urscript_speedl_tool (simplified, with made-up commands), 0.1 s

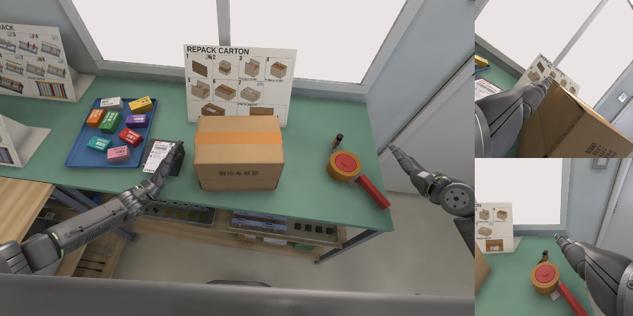R 401 561 318, -57 76 30, 46 -1 89, 25, tips 47 87 63, 22 121 81, 3 129 86, -15 121 82, -34 104 71. L -148 604 358, 98 8 20, 18 14 -97, 25, tips 46 -87 63, 22 -121 81, 3 -129 86, -15 -122 82, -33 -103 71. Base. Head 3 57. Camera 1575, 0 84 54, 100 0 0

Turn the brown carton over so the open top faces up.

right: speedl(in_tool([0.139, -0.072, 0.226, 0.31, 0.74, -0.23]), a=5)
right: rq_move(175)
right: set_thumb([0.000, 0.000, 0.000])
right: set_index([0.000, 0.000, 0.000])
right: set_middle([0.000, 0.000, 0.000])
right: set_ring([0.000, 0.000, 0.000])
right: set_little([0.000, 0.000, 0.000])
left: speedl(in_tool([-0.007, 0.001, -0.004, 0.04, 0.04, -0.01]), a=5)
left: rq_move(176)
left: set_thumb([0.000, 0.000, 0.000])
left: set_index([0.000, 0.000, 0.000])
left: set_middle([0.000, 0.000, 0.000])
left: set_ring([0.000, 0.000, 0.000])
left: set_little([0.000, 0.000, 0.000])
set_base([0.000, 0.000, 0.00])
set_head([0.00, 0.00])
